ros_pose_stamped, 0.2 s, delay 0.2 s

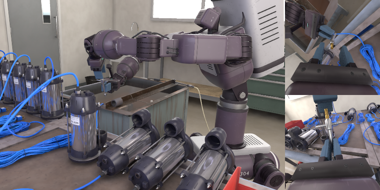R 710 -150 219, 47 88 -5, 88 -47 3, 10. L 734 -102 308, -18 -37 -91, 27 87 -41, 45. Camera 768 1205 573, -19 -94 -28, -98 18 3
right_pose: {position: {x: 0.7099, y: -0.1501, z: 0.2189}, orientation: {x: -0.616, y: -0.380, z: -0.596, w: 0.348}}
right_gripper: {position: 0.0099}
left_pose: {position: {x: 0.7339, y: -0.1023, z: 0.3081}, orientation: {x: -0.152, y: -0.965, z: 0.202, w: 0.064}}
left_gripper: {position: 0.0450}

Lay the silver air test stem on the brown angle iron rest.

right_pose: {position: {x: 0.6614, y: -0.2067, z: 0.1992}, orientation: {x: -0.648, y: -0.390, z: -0.575, w: 0.311}}
right_gripper: {position: 0.0001}
left_pose: {position: {x: 0.7396, y: -0.0915, z: 0.3348}, orientation: {x: -0.151, y: -0.965, z: 0.202, w: 0.064}}
